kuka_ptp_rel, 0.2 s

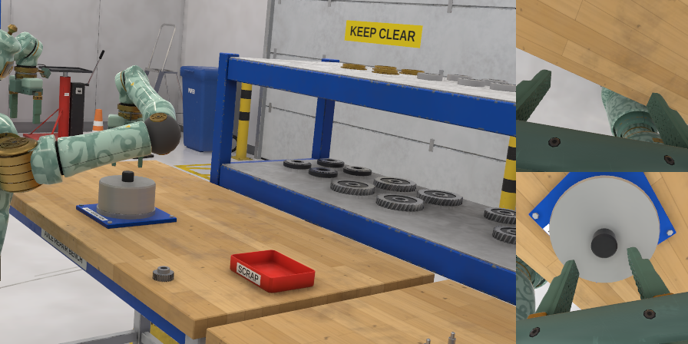R joints 123 36 -80 102 -122 134 -31, 501 -153 149, -1 1 -100, 78 -63 -2, 57. L joints 148 56 -107 94 164 -134 88, 511 337 197, -1 0 -100, 0 -100 0, 110. Torso joints 176. Base. Camera -782 -1636 537, 76 62 -19, 64 -76 9

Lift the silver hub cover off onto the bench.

R: PTP_REL {A1 -2.46, A2 -1.27, A3 2.66, A4 -1.13, A5 -4.07, A6 3.06, A7 16.04}
L: PTP_REL {A1 -0.01, A2 0.14, A3 0.01, A4 -0.09, A5 0.00, A6 -0.14, A7 -0.12}
